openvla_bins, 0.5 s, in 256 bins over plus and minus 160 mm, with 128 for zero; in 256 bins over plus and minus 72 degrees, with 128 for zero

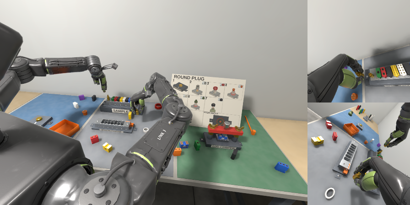R -90 51 832, -2 85 52, -97 -14 19, 3, tips 13 38 124, 25 60 126, 6 51 124, -10 43 56, -22 42 51. L -313 -84 922, -1 84 54, 26 52 -81, 7, tips 16 -37 124, 24 -58 125, 6 -60 125, -10 -43 56, -22 -42 50. Base. Camera 1463, 2 -85 -52

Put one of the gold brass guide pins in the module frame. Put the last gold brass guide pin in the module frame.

86 158 105 129 92 106 0 128 128 128 128 128 128 128 128 128 128 128 128 128 128 128 123 199 49 129 87 102 0 128 128 128 128 128 128 128 128 128 128 128 128 128 128 128 128 128 128
